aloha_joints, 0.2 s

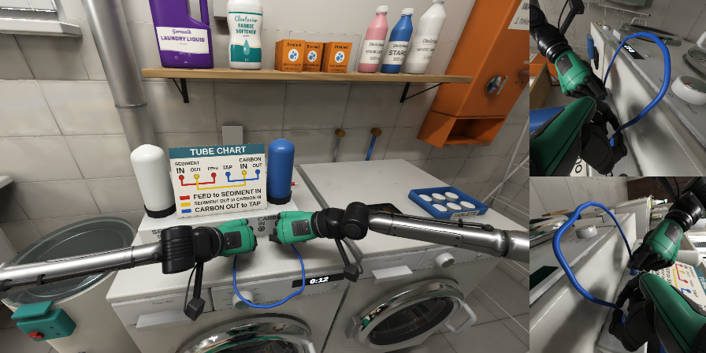R joints 87 69 -98 114 79 -20 -59, 541 -165 29, 70 0 -71, 0 100 0, 0, tips 17 36 106, 19 52 105, 7 45 63, -10 43 56, -22 41 51. L joints 89 36 -100 110 34 -35 -3, 533 -39 30, 71 0 -71, 0 100 0, 0, tips 18 -37 106, 19 -54 109, 7 -45 63, -10 -42 56, -22 -42 51. Torso joints 227. Base. Camera 154 -19 453, 84 -19 -50, -21 -98 3
[1.554, 0.629, -1.738, 1.917, 0.587, -0.605, -0.054, 0.00, 0.018, -0.037, 0.106, 0.019, -0.054, 0.109, 0.007, -0.045, 0.063, -0.010, -0.042, 0.056, -0.022, -0.042, 0.051, 1.527, 1.200, -1.705, 1.994, 1.386, -0.353, -1.030, 0.00, 0.017, 0.036, 0.106, 0.019, 0.052, 0.105, 0.007, 0.045, 0.063, -0.010, 0.043, 0.056, -0.022, 0.041, 0.051, 0.227, 0.000, 0.000, 0.000]

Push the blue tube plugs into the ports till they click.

[1.551, 0.632, -1.737, 1.925, 0.583, -0.608, -0.051, 0.10, 0.017, -0.026, 0.107, 0.017, -0.068, 0.107, 0.007, -0.044, 0.073, -0.010, -0.040, 0.064, -0.021, -0.040, 0.058, 1.526, 1.206, -1.702, 1.991, 1.401, -0.349, -1.049, 0.10, 0.017, 0.026, 0.107, 0.017, 0.068, 0.107, 0.006, 0.044, 0.072, -0.010, 0.041, 0.062, -0.021, 0.039, 0.058, 0.227, 0.000, 0.000, 0.000]
